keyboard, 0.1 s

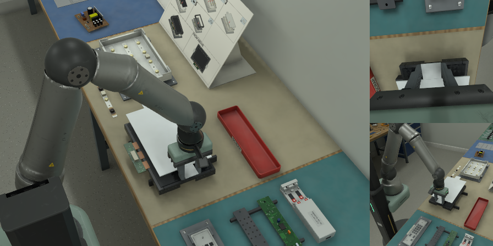R 15 1136 852, 0 100 0, -90 0 -43, 39. Base. Camera 1220, 0 74 67, 100 0 0

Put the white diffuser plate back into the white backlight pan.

> a7 w21 x4
